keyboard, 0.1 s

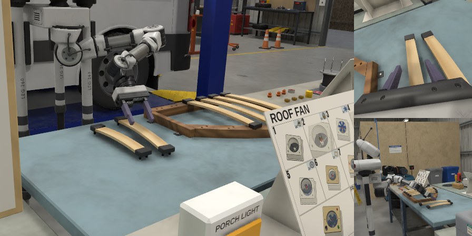R -90 414 1236, 44 62 -65, -83 0 -56, 62. Base. Camera 479, 2 31 95, 100 -6 0

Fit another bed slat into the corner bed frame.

> d1 f10 s1
